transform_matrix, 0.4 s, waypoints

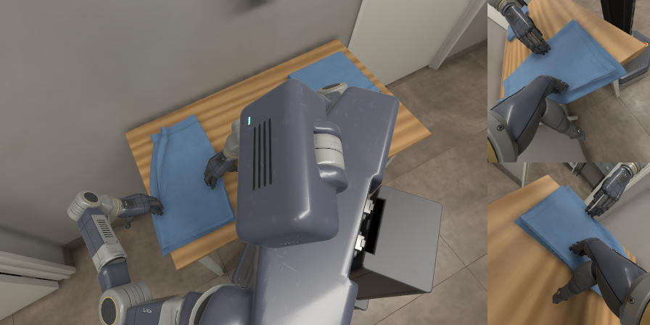R 322 -183 822, -5 -6 -100, 65 76 -8, 96, tips 15 -13 123, 21 106 124, 4 106 125, -13 107 121, -28 104 102. L 524 60 829, 9 10 -99, 64 76 13, 96, tips 16 12 123, 21 -105 124, 4 -107 124, -12 -107 122, -28 -104 102. Base. Camera 34 163 1794, 23 -39 -89, -92 -38 -7
right matrix: -0.762 0.647 -0.046 0.322 0.648 0.759 -0.060 -0.183 -0.004 -0.076 -0.997 0.822; gripper: 0.096; thumb: 0.015 -0.013 0.123; index: 0.021 0.106 0.124; middle: 0.004 0.106 0.125; ring: -0.013 0.107 0.121; little: -0.028 0.104 0.102
left matrix: -0.764 0.639 0.088 0.524 0.645 0.757 0.101 0.060 -0.002 0.134 -0.991 0.829; gripper: 0.096; thumb: 0.016 0.012 0.123; index: 0.021 -0.105 0.124; middle: 0.004 -0.107 0.124; ring: -0.012 -0.107 0.122; little: -0.028 -0.104 0.102
base: 0.000 0.000 0.000

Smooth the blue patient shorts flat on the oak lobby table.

right matrix: -0.761 0.646 -0.055 0.322 0.648 0.758 -0.067 -0.184 -0.002 -0.087 -0.996 0.820; middle: 0.005 0.106 0.126; little: -0.028 0.105 0.102
left matrix: -0.764 0.640 0.088 0.536 0.646 0.757 0.103 0.075 -0.001 0.136 -0.991 0.828; thumb: 0.016 0.013 0.123; middle: 0.005 -0.106 0.124
base: 0.000 0.000 0.001
